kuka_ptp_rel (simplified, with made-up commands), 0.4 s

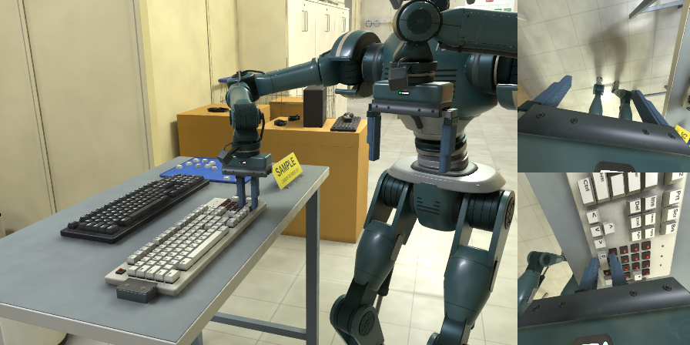R joints 70 56 -82 107 -103 84 26, 434 -258 39, 0 0 -100, 41 -91 0, 21. L joints 101 38 -88 92 -81 98 -125, 489 170 228, 0 0 -100, 0 -100 0, 110. Torso joints 388. Base. Camera 1171 509 419, -68 -68 -28, -70 72 -3

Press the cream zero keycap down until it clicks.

R: PTP_REL {A1 0.64, A2 0.38, A3 0.52, A4 0.56, A5 0.68, A6 0.92, A7 0.03}
R: GRIP(0.1)
